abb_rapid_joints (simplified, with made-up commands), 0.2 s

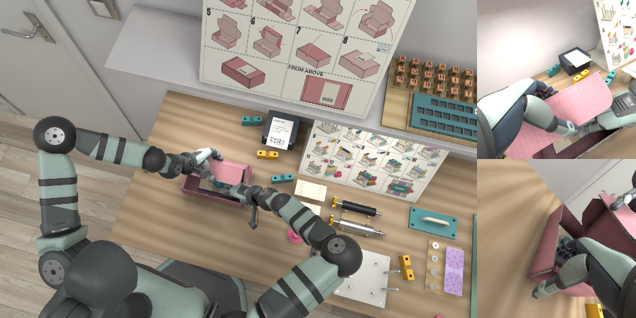R joints 102 35 49 107 15 -6 -100, 437 -60 818, 2 5 -100, 17 98 5, 77, tips 13 -6 105, 17 85 105, 4 83 105, -10 85 102. L joints 122 27 53 122 36 20 18, 474 27 941, -5 -52 -85, -98 -14 14, 64, tips 14 1 105, 18 -74 106, 3 -77 105, -10 -80 102. Torso joints 711. Base. Camera 173 -190 1980, 32 15 -94, 38 -92 -1
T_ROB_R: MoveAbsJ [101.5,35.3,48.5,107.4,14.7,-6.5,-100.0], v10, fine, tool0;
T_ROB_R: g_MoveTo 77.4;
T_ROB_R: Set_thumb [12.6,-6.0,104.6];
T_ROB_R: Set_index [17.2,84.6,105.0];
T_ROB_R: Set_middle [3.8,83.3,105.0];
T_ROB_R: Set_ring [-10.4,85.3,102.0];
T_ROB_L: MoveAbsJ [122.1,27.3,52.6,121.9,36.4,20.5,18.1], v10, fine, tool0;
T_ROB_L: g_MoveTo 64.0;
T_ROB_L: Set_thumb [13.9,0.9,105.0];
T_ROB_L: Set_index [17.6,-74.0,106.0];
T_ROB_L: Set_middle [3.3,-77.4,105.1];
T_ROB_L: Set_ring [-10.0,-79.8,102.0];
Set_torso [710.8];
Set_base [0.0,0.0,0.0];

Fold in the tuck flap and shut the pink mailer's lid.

T_ROB_R: MoveAbsJ [101.0,33.3,47.9,106.0,16.7,-6.6,-99.0], v50, fine, tool0;
T_ROB_R: g_MoveTo 77.0;
T_ROB_R: Set_thumb [12.6,-6.1,104.7];
T_ROB_R: Set_index [17.2,84.2,105.4];
T_ROB_R: Set_middle [3.8,83.3,108.1];
T_ROB_R: Set_ring [-10.3,86.0,102.0];
T_ROB_L: MoveAbsJ [121.7,27.2,52.4,121.3,36.1,20.5,17.5], v20, fine, tool0;
T_ROB_L: g_MoveTo 49.2;
T_ROB_L: Set_thumb [12.3,-5.5,105.7];
T_ROB_L: Set_index [17.6,-73.3,106.1];
T_ROB_L: Set_middle [3.1,-75.2,105.4];
T_ROB_L: Set_ring [-10.1,-76.9,102.0];
Set_torso [709.7];
